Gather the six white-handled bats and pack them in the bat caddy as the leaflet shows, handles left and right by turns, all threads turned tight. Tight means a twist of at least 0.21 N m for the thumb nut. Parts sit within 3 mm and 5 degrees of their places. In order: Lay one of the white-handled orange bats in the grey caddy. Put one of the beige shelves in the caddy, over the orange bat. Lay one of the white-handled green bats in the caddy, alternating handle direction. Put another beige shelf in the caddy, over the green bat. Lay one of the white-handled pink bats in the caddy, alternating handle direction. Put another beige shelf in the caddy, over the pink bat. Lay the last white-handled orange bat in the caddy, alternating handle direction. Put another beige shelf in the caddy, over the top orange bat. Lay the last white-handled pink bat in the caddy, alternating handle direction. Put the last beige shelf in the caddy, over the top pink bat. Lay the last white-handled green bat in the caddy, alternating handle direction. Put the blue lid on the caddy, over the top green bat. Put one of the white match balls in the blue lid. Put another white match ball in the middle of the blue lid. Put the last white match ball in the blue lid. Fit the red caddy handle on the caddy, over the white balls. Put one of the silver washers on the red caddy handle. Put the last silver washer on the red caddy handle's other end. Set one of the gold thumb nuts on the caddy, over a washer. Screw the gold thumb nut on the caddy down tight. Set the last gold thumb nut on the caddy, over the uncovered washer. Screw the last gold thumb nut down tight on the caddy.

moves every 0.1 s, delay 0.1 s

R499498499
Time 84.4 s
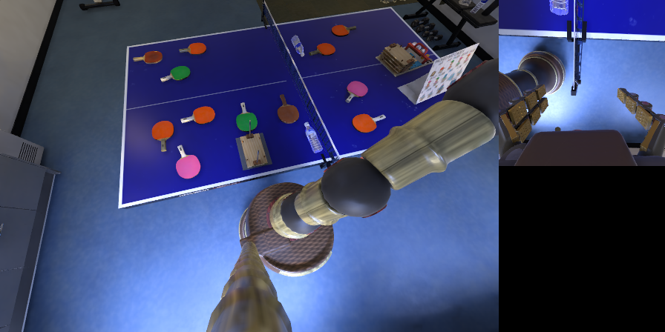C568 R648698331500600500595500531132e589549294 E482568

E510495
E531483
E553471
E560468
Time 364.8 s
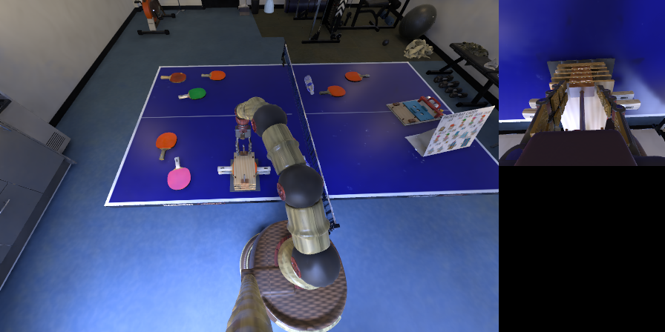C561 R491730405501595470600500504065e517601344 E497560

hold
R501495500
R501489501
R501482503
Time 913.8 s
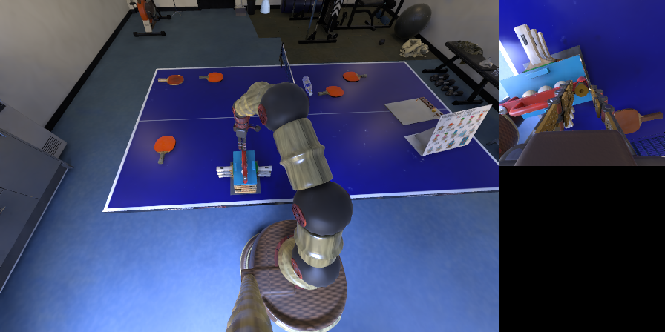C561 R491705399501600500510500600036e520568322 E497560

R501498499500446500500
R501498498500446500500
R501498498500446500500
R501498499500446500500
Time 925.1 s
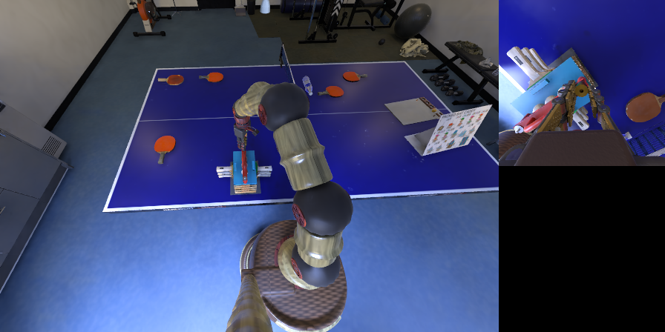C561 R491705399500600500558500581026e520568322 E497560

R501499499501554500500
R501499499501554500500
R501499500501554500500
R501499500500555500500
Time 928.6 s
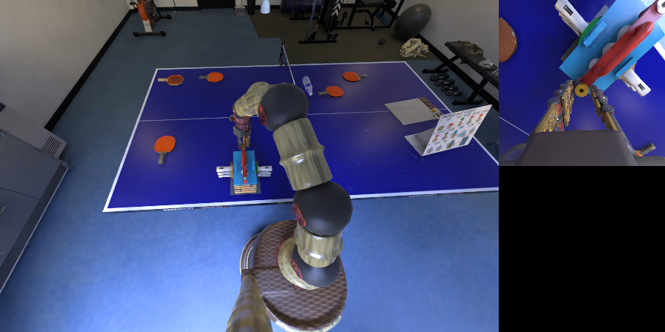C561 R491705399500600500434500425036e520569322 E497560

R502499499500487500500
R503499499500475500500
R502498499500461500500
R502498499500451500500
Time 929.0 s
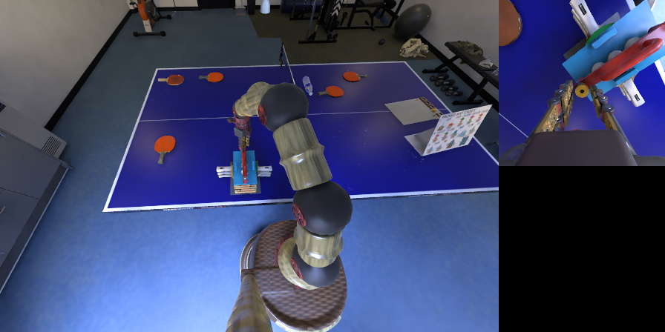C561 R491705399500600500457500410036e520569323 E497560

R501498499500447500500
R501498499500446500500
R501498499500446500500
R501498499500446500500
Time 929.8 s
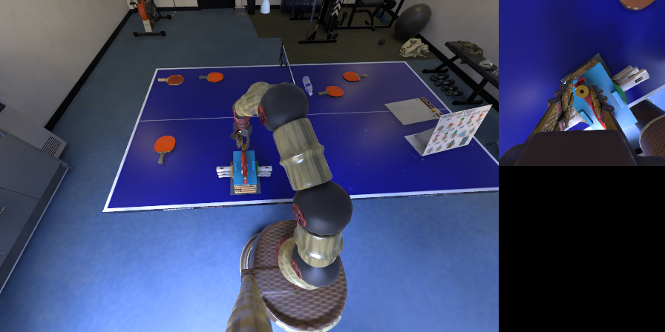C561 R491705399501600500592500460036e520569322 E497560

R502498499500446500500
R501498499499446500500
R501498499500446500500
R501499499500446500500
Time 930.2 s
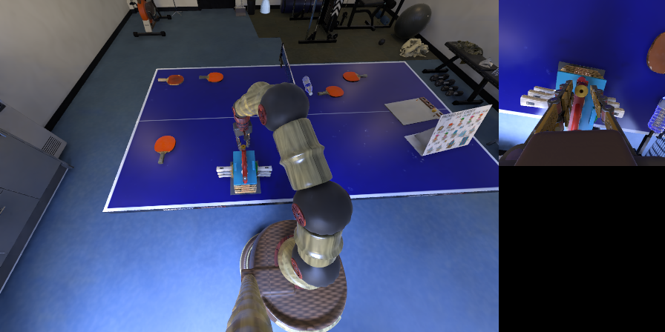C561 R491705399500600500592500539036e520569323 E497560

R501499498500446500500
R501498499500446500500
R501498499500446500500
R501498499500446500500
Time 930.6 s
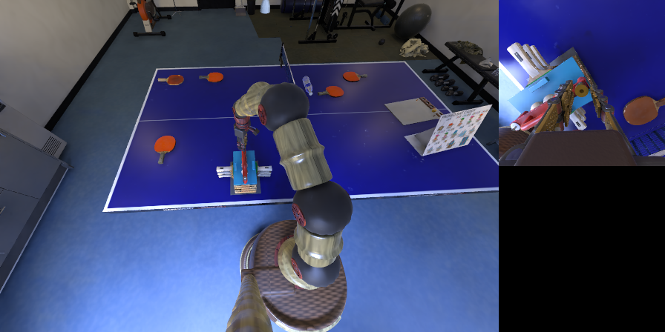C561 R491705399500600500535500594036e520569322 E497560

R501498499500446500500
R501498499500446500500
R501498499500446500500
R501498499500446500500
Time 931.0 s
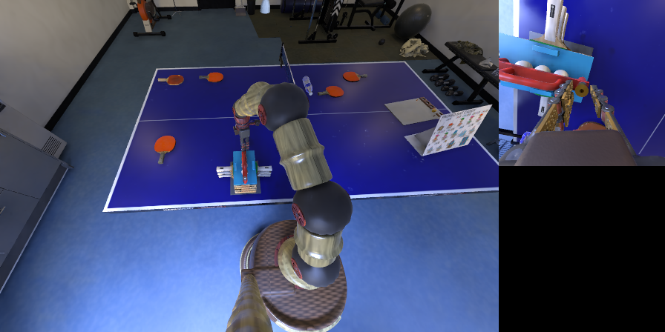C561 R491705399501600500457501590036e520569323 E497560

R501498499500446500500
R501498499500448500500
R501498499500458500500
R501498498500471500486
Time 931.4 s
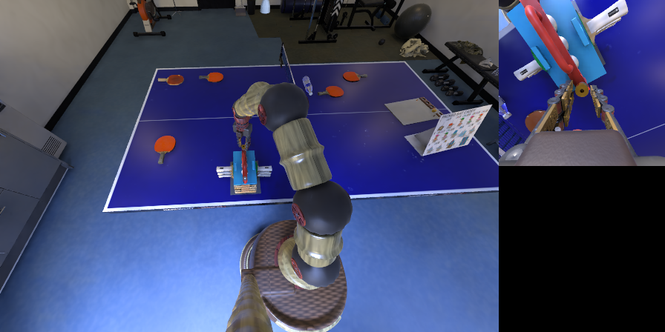C561 R491705399501600500406501534036e520569323 E497560

R501498498500485501500
hold
hold
R501498499500500500500
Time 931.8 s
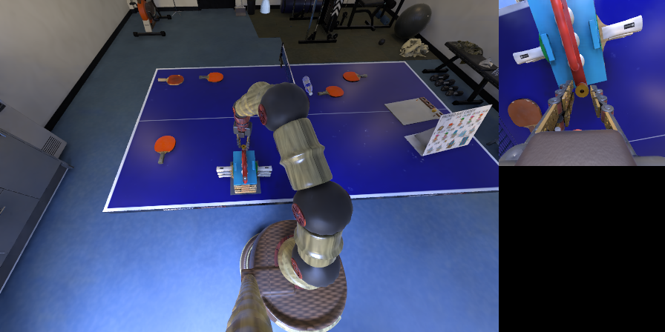C561 R491705399500600500401500515032e520569322 E497560

hold
R502498499501500500493
hold
R502498499500503500500
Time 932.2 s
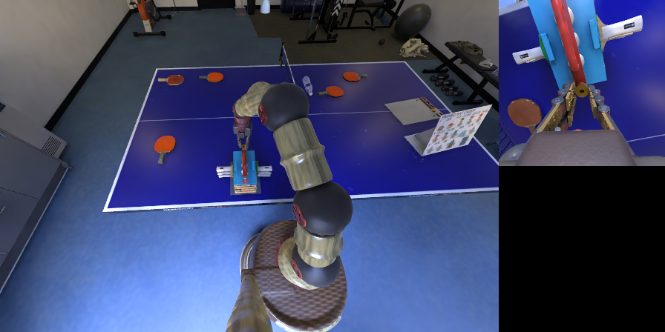C561 R491705399500600500401500514026e520568322 E497560

R502498499500512500500
R502498499500525500500
R501498499500539500500
R501498499500549500500
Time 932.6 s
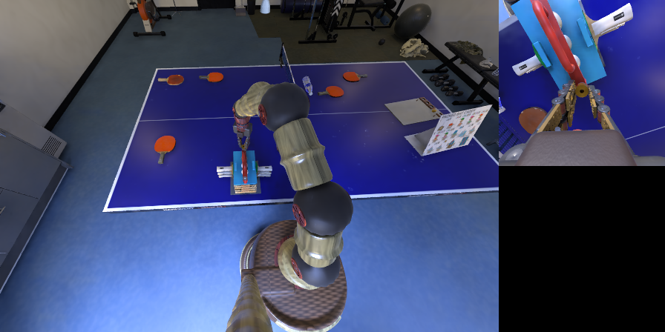C561 R491705399500600500408500540026e521568322 E497560

R502499499500554500500
R502499499500554500500
R502499499500554500500
R502499499500554500500
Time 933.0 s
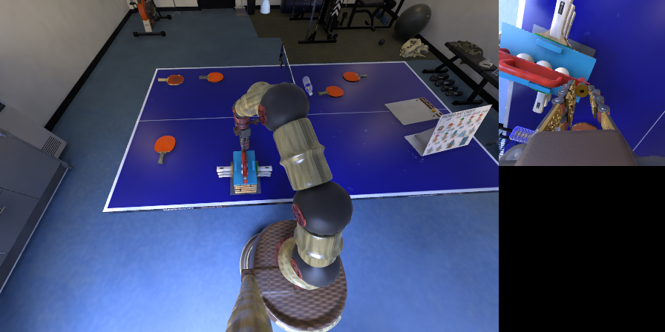C561 R491705399500600500464500593026e520568322 E497560

R502499499500554500500
R502499499500554500500
R502499499500555500500
R502499499500555500500
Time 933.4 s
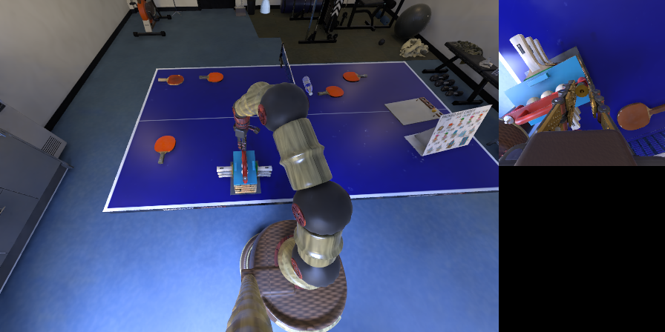C561 R491705399501600500543500590026e520569323 E497560

R502499499500554500500
R502499499500554500500
R502499499501554500500
R502499499501554500500
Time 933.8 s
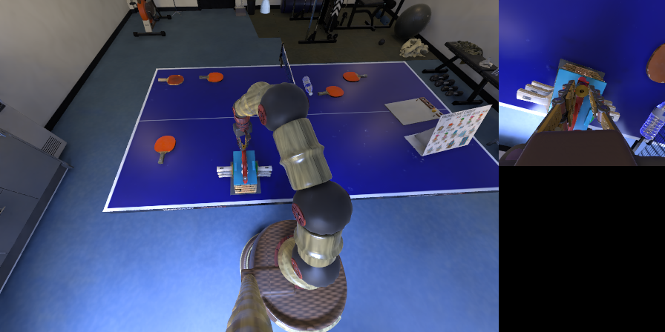C561 R491705399500600500595500531026e520569323 E497560

R502499499500554500500
R502499499500554500500
R502499499500554500500
R502499499500555500500
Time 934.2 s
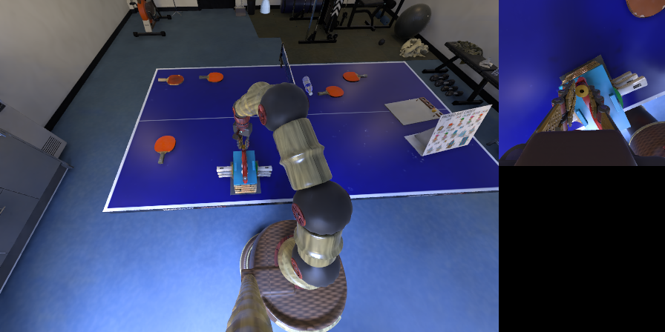C561 R491705399500600500588500453026e520569323 E497560

R502499499501555500500
R502499499501554500500
R502499499500554500500
R502499499500554500500
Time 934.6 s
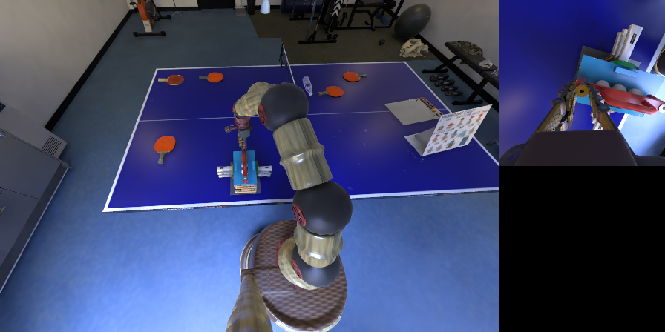C561 R491705399500600500526500403026e520569323 E497560

R502499499500554500500
R502499499500552500500
R502499499500542500500
R502499499500529500500
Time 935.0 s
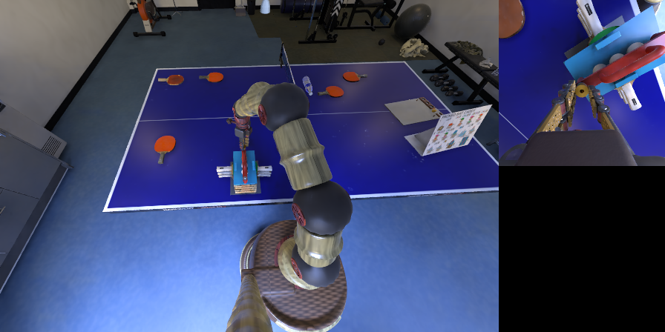C561 R491705399500600500451500413026e520569323 E497560

R502499499500515500500
hold
hold
R502499499500500500510
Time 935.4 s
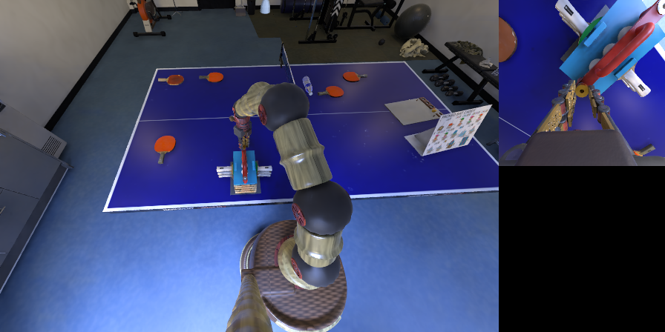C561 R491705399500600500435500424026e520569323 E497560

hold
hold
hold
hold
R501498499
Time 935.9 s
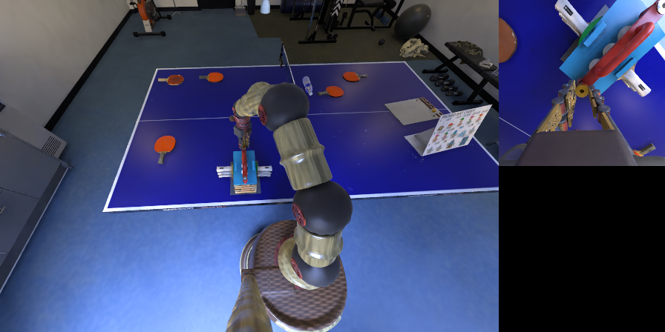C561 R491706399500600500434500425027e520569323 E497560

hold
hold
R501498498501497500500
R501498499501488500500
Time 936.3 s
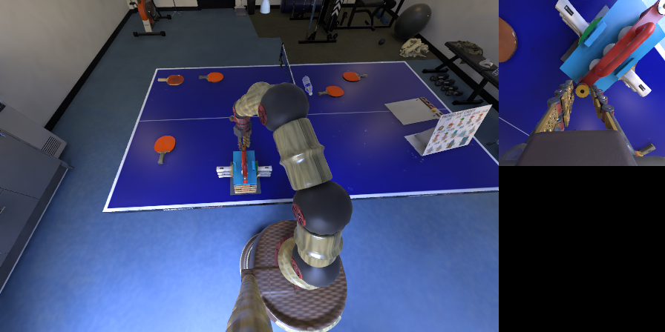C561 R491706399500600500434500424036e520569323 E497560

R501498499500476500500
R501499499500461500500
R501499499500450500500
R501498499500447500500
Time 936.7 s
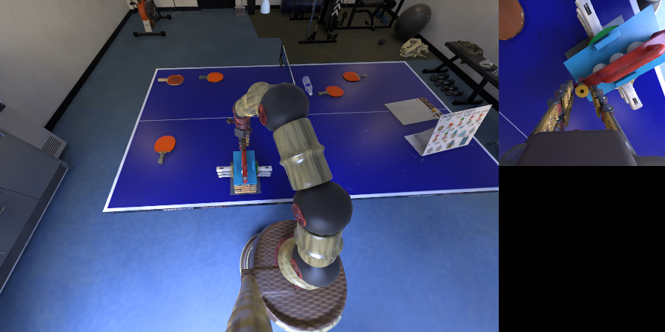C561 R491706399500600500465500406036e520569322 E497560

R501498499500446500500
R501498499500446500500
R501498499500446500500
R501498499500446500500
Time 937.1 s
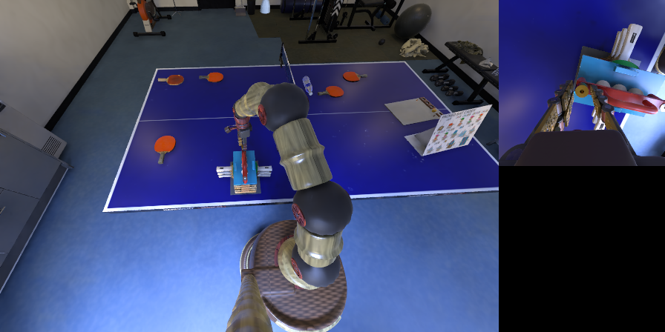C561 R491706399500600500543500410036e520569322 E497560

R502498499500446500500
R502498499500446500500
R501498499500446500500
R501498499500446499500
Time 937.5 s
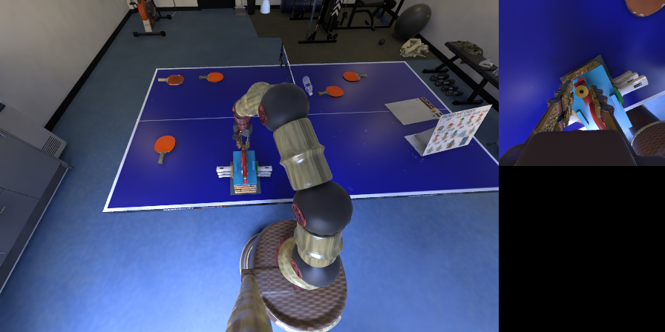C561 R491706399500600500595500469036e520569322 E497560

R501498499500446499500
R501498499500446500500
R501498499500446500500
R501498499500446500500
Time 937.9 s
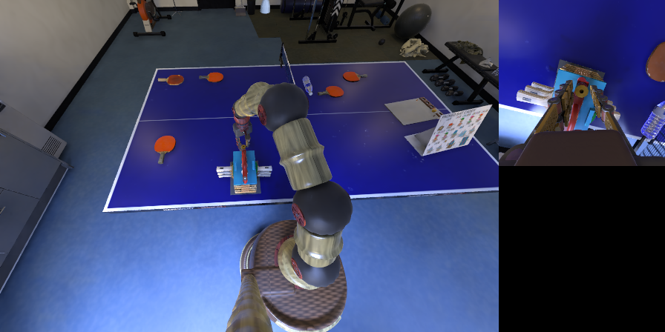C561 R491705399501600500588500548036e520569322 E497560

R501499498500446500500
R501499499500446500500
R501498499500446500500
R501498499500446500500
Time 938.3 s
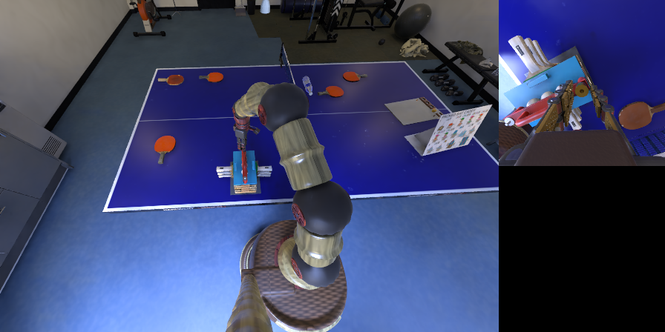C561 R491706399500600500526500597036e520569323 E497560

R501498499500446500500
R501498499500446500500
R501498499500446500500
R501498499500446500500
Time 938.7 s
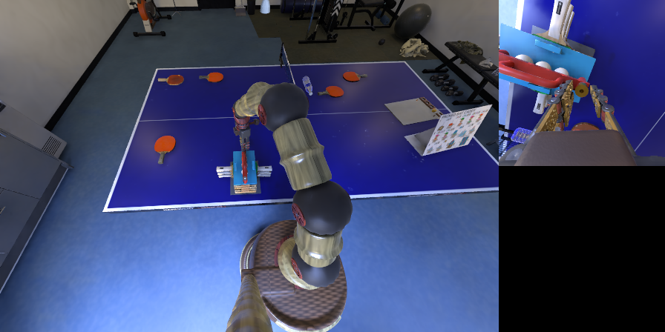C561 R491706399500600500448500585036e520569323 E497560

R501498499500448500500
R501498499500458500500
R501498498500471500486
R501498498500485500500
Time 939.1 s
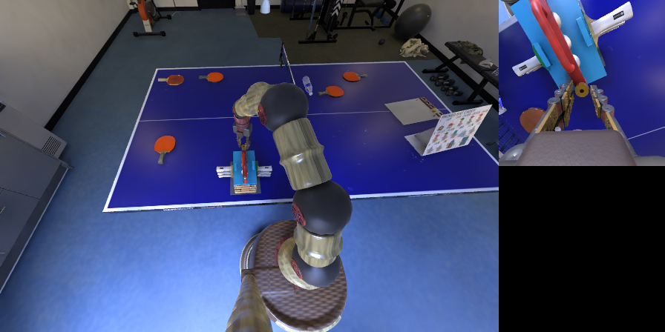C561 R491706399501600500404501528036e520569323 E497560

hold
hold
hold
R502498499500500500492
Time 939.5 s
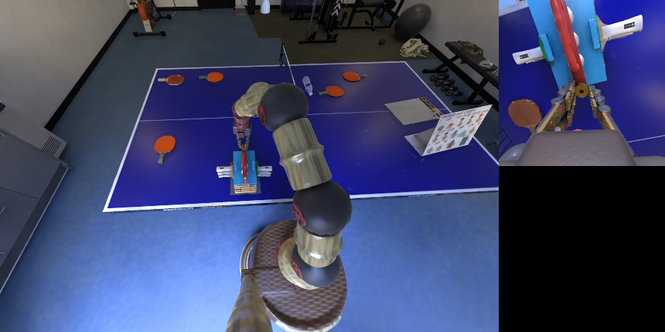C561 R491706399501600500401501515026e520569323 E497560

hold
hold
R502498499501503500504
R502498499501512500500
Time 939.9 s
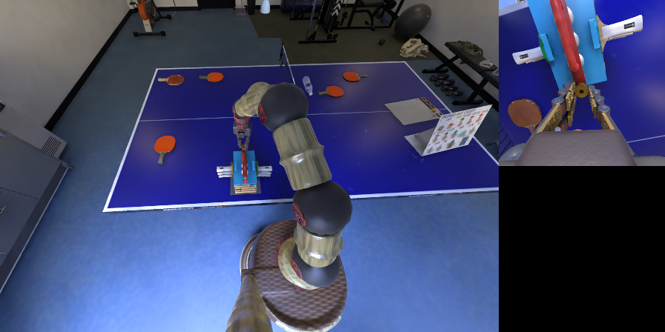C561 R491706399501600500401501515026e520569323 E497560

R502498499500525500500
R502498499500539500500
R502498499500550500500
R502498499500554500500
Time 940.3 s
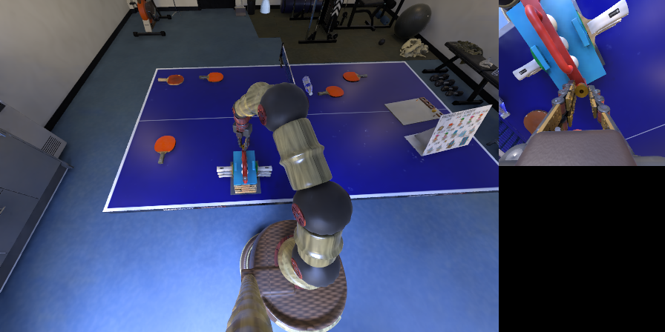C561 R491706399501600500412500548026e520569322 E497560

R502498499500555500500
R502498499501555500500
R502498499501555500500
R502498499500555500500
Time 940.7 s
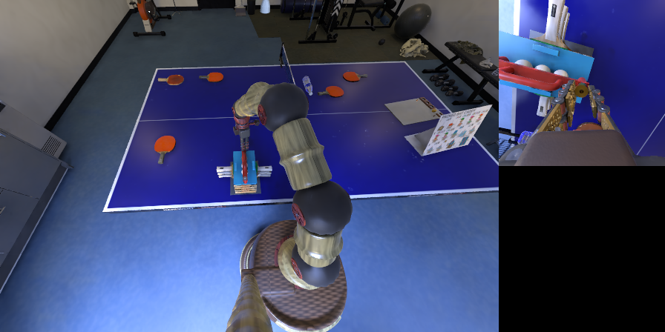C561 R491706399501600500473500596026e520569322 E497560

R502498499500555500500
R502498499500555500500
R502498498500552500500
R502498498501539500500
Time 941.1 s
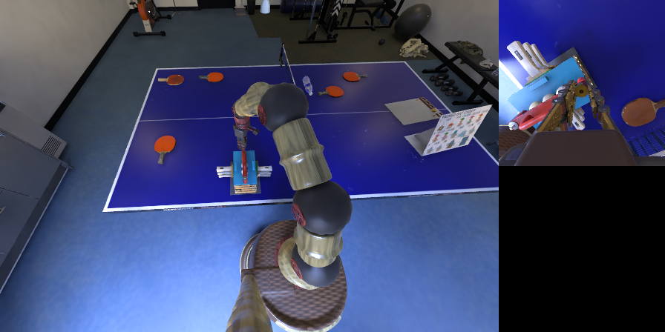C561 R491706399501600500551500586026e520569323 E497560

R501499499501525500500
R501499499500519500500
R501498500500519500500
R501498500500519500500
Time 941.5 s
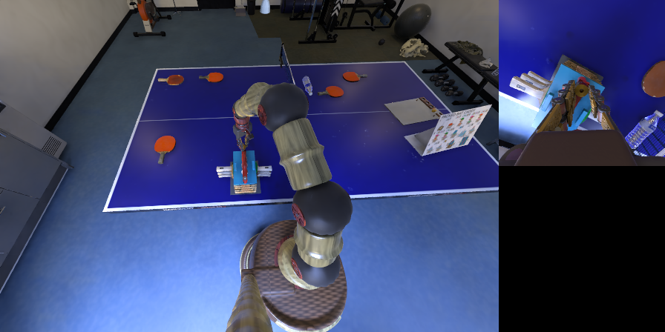C560 R491706399501600500584499555026e520569323 E497560

R501498500500518500500
R501498499500499500500
hold
hold
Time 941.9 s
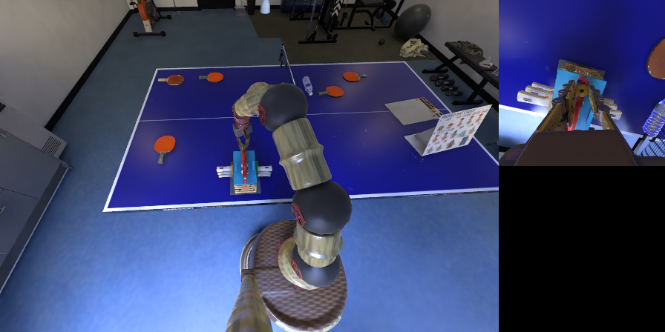C561 R491706399501600499592499540026e520569323 E497560

hold
hold
R501498499500500500490
hold
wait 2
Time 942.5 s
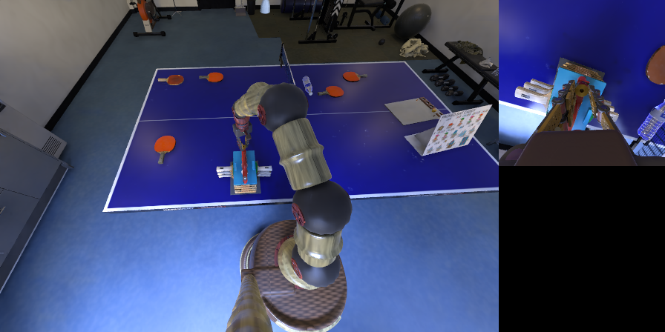C561 R491706399501600499590499543025e520569323 E497560

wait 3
R501498499501501500500
R501498499501507500500
R501498499500513500500
R501498499500516500500
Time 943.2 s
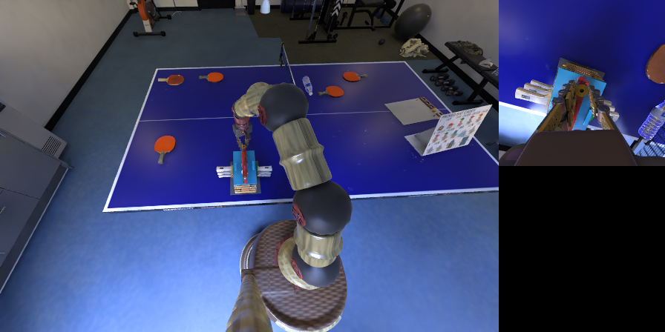C561 R491706399501600499592499539025e520569323 E497560

R501498499500516500500
R501498499501513500500
R502498499501509500500
R502498499500507500500
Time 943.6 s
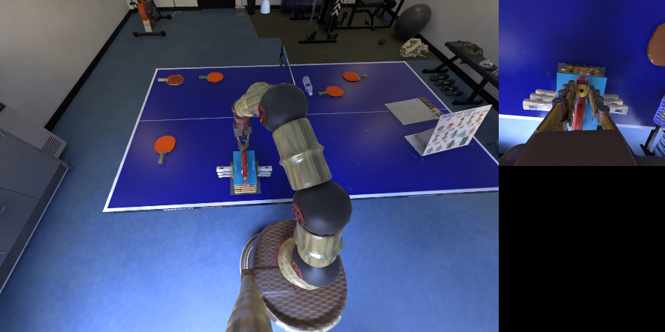C561 R491706399501600499598499519025e520569323 E497560

R502498499500506500500
R501498499500506500500
R501498499500506500500
R501498499500506500500
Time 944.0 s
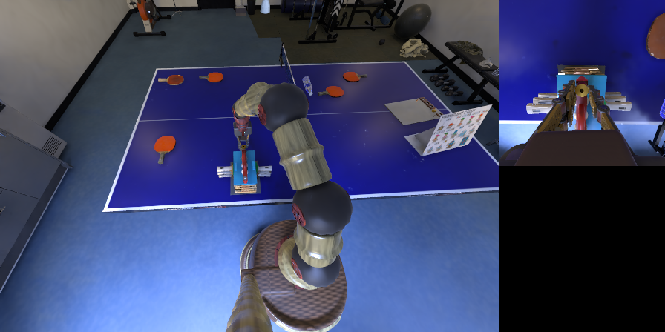C561 R491706399501600499599499511025e520569323 E497560

R501498499500506500500
R501498499500506500500
R501498499500506500500
R501498499500506500500
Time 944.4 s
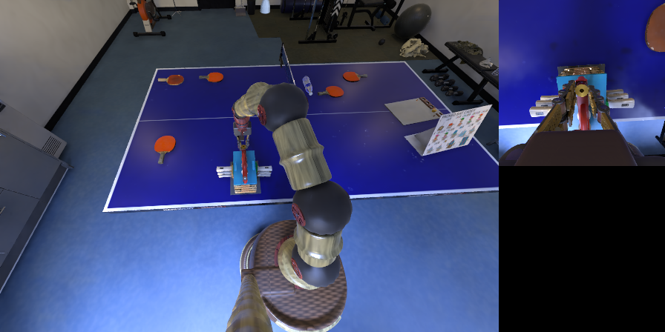C561 R491706399501600499600499503025e520569323 E497560

R502498499500506500500
R502498499500506500500
R501498499500506500500
R501498499501506500500
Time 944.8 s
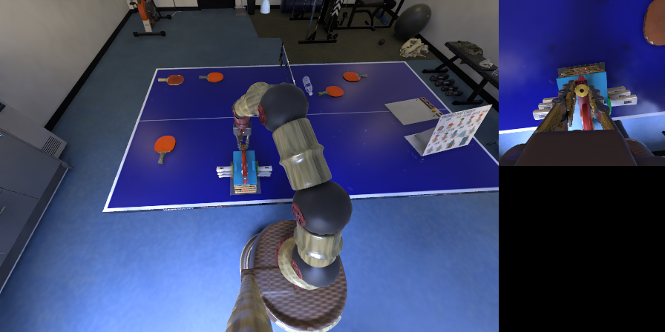C561 R491706399501600499600499496025e520569323 E497560

R501498499501506500500
R501498499500506500500
R501498499500506500500
R501498499500506500500
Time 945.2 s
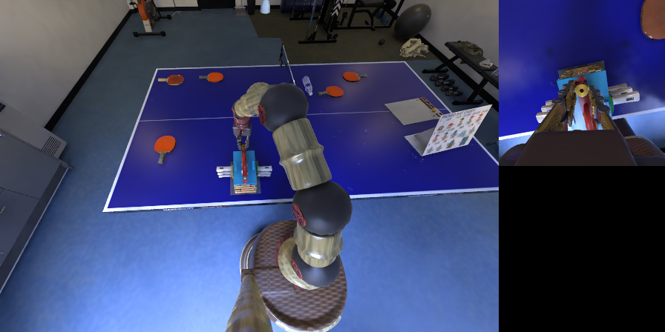C561 R491706399501600499599499488025e520569323 E497560

R501498499500506500500
R502498499500507500500
R502498499500507500500
R501498499500506500500
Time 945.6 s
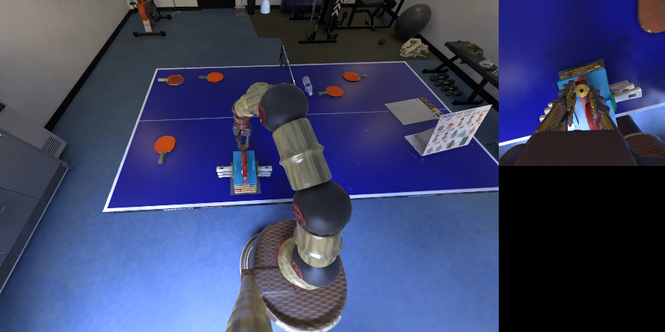C561 R491706399501600499598499480025e520569323 E497560

R501498499500506500500
R501498499500506500500
R501498499500506500500
R501498499500506500500
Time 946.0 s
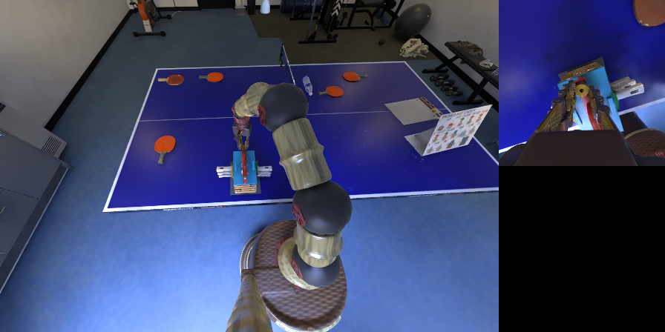C561 R491706399501600499596499473025e520569323 E497560

R501498499500507500500
R501498499500507500500
R501498499500506500500
R501498499500506500500
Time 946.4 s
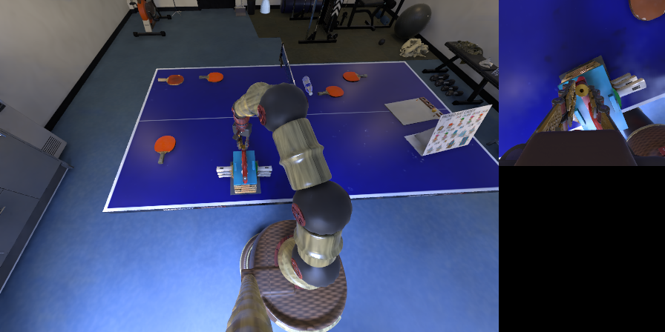C561 R491706399501600499594499465025e520569323 E497560

R501498499500506500500
R501498499500499500500
hold
hold
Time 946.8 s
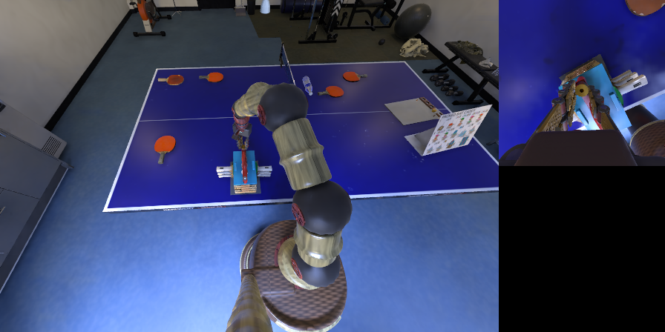C561 R491706399501600499592499461025e520569323 E497560

hold
hold
R501498499500500500514
hold
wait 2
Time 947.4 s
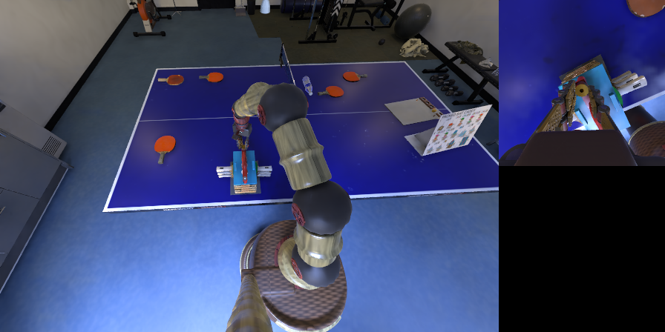C561 R491706399501600499593499462028e520569323 E497560

hold
hold
hold
R501498499500492500500
